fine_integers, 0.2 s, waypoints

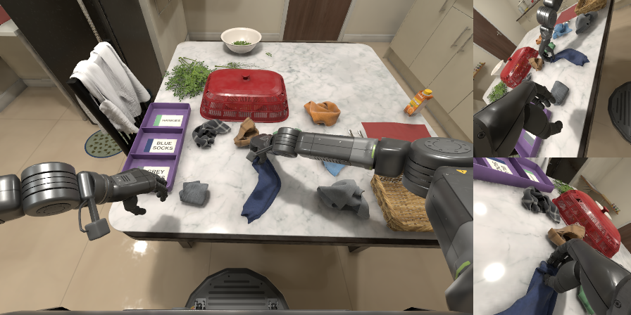R 540 -77 20, 2 1 -100, 90 44 2, 22, tips 15 29 124, 21 65 125, 4 66 125, -12 65 122, -28 67 109. L 302 218 145, 0 -1 -100, -71 70 0, 39, tips 15 -19 124, 21 -74 125, 4 -74 125, -13 -75 122, -28 -76 109. Base. Head 0 52. Camera 77 1 644, 60 0 -80, 0 -100 0
54047,-7696,2023,16596,26543,271,2190,1469,2859,12430,2074,6490,12517,403,6610,12504,-1221,6514,12157,-2795,6739,10922,30203,21850,14510,12053,-28950,55,3946,1493,-1945,12430,2094,-7397,12508,394,-7386,12509,-1294,-7501,12161,-2792,-7627,10944,0,0,0,8,9063

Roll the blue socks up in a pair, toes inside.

54447,-7496,2023,16570,26517,350,2778,1469,2459,12430,2074,6890,12517,403,6910,12504,-1221,7014,12157,-2795,7139,10922,30209,21820,14488,12071,-28963,90,3908,1506,-1954,12431,2088,-7311,12503,400,-7303,12502,-1286,-7338,12155,-2784,-7566,10942,31,-63,2,-15,9043
